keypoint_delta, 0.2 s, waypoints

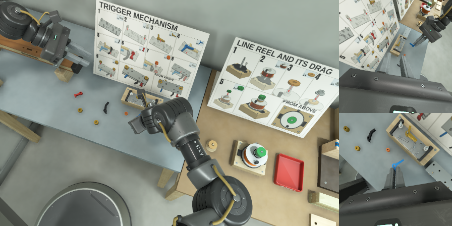R -36 771 313, -26 91 34, 80 0 60, 4. L -217 616 459, 76 65 -4, -5 0 -100, 26. Base. Camera 843, 8 91 41, 100 -9 0

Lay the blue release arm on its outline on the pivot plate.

R473493515530501524528501507 L499501501501499499502499499 B500500500
